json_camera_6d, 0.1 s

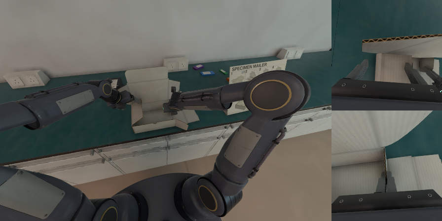R 32 -5 712, -9 16 98, 99 -13 11, 2. L -206 -32 634, 22 22 95, 93 -35 -14, 92. Base. Camera 573, 0 -66 -75
{"right": {"position": [0.032, -0.005, 0.712], "rotation": [-0.145, -0.979, 0.142, 0.985, -0.130, 0.113], "gripper": 0.002}, "left": {"position": [-0.206, -0.032, 0.634], "rotation": [-0.299, -0.912, 0.279, 0.928, -0.346, -0.137], "gripper": 0.092}, "base": [0.000, 0.000, 0.000]}

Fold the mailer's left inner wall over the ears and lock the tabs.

{"right": {"position": [0.032, -0.004, 0.712], "rotation": [-0.150, -0.978, 0.143, 0.984, -0.134, 0.115], "gripper": 0.000}, "left": {"position": [-0.204, -0.028, 0.640], "rotation": [-0.228, -0.936, 0.270, 0.971, -0.238, -0.005], "gripper": 0.095}, "base": [0.000, 0.000, 0.000]}
